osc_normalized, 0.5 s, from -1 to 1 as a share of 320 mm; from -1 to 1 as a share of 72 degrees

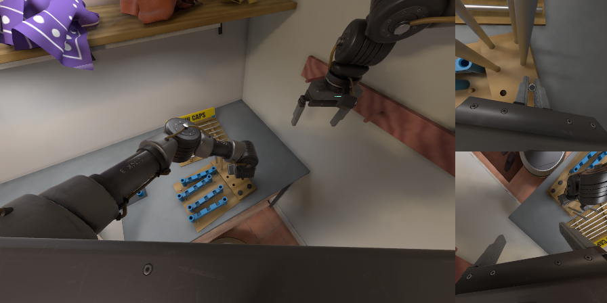R 495 -255 440, 0 0 -100, 0 100 0, 110. L 538 -36 59, 50 9 -86, 17 -98 0, 12. Base. Head 1 54. Camera 144 2 776, 57 1 -82, 2 -100 0

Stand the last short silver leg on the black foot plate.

[0.000, 0.000, 0.000, 0.000, 0.000, 0.000, -1.00, 0.002, 0.006, 0.120, 0.000, 0.000, 0.000, 0.99, 0.000, 0.000, 0.000, 0.000, 0.000]
